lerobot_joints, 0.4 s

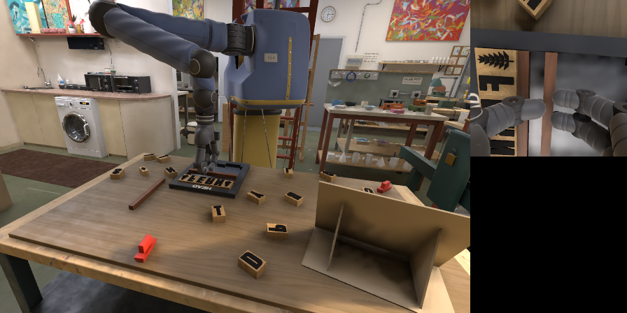R joints 98 68 -118 121 -71 -8 -11, 576 -440 920, 1 0 -100, -88 47 0, 6, tips 0 -15 159, 15 14 160, -15 14 161. Torso joints 804. Base. Camera 1318 -522 1266, -90 23 -36, 24 97 3
{"j1.pos": 98.2, "j2.pos": 67.8, "j3.pos": -118.1, "j4.pos": 120.8, "j5.pos": -70.6, "j6.pos": -8.1, "j7.pos": -11.2, "grip.pos": 4, "thumb_x.pos": 0.0, "thumb_y.pos": -15.3, "thumb_z.pos": 158.7, "index_x.pos": 15.2, "index_y.pos": 13.6, "index_z.pos": 160.1, "middle_x.pos": -15.2, "middle_y.pos": 13.5, "middle_z.pos": 160.7, "t1.pos": 803.5, "forward.pos": 0.0, "left.pos": 0.0, "turn_left.pos": 0.0}

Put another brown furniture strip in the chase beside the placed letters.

{"j1.pos": 96.9, "j2.pos": 68.4, "j3.pos": -118.1, "j4.pos": 124.3, "j5.pos": -70.5, "j6.pos": -10.3, "j7.pos": -8.4, "grip.pos": 0, "thumb_x.pos": 0.0, "thumb_y.pos": -7.9, "thumb_z.pos": 154.2, "index_x.pos": 15.2, "index_y.pos": 7.6, "index_z.pos": 156.9, "middle_x.pos": -15.2, "middle_y.pos": 8.2, "middle_z.pos": 157.9, "t1.pos": 803.8, "forward.pos": 0.0, "left.pos": 0.0, "turn_left.pos": 0.0}
